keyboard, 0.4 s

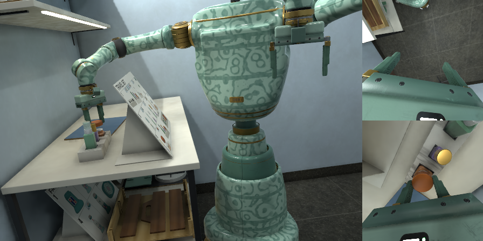R -381 275 1073, 1 100 0, -63 1 -78, 50. L 298 113 729, 0 100 0, 91 0 -40, 110. Base. Camera 369, -3 28 96, 99 11 0

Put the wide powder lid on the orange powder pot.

R> a1 f21 x10
